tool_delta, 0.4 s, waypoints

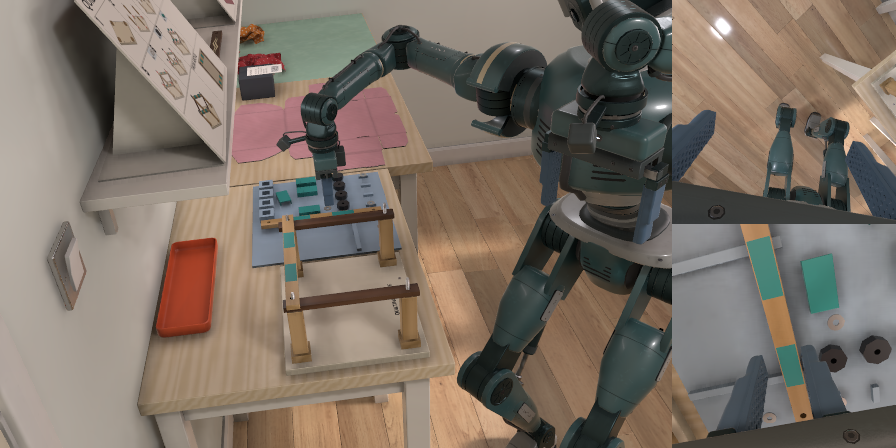R -80 765 1292, 0 100 0, -9 0 100, 30. L 267 442 667, 0 100 0, -65 0 76, 110. Base. Camera 840, -4 55 84, 100 8 0

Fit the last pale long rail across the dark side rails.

R517500539500500500500 L500500500 B500500500
